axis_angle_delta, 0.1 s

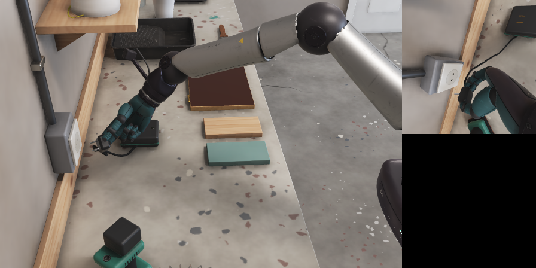R 769 -217 208, 62 71 -34, 28 -60 -75, 34, tips 15 22 124, 23 71 125, 6 71 125, -10 43 56, -22 42 51. Camera 598 642 875, -5 -79 -61, -100 6 1

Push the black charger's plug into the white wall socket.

position: 0.0 -0.1 0.0; rotation: 0.83 0.16 -0.54 0.9; gripper: 1.9; thumb: 0.2 2.8 -0.8; index: -0.2 -1.4 -0.4; middle: 0.0 -1.3 -0.5; ring: 0.0 0.0 0.0; little: 0.1 -0.1 0.1
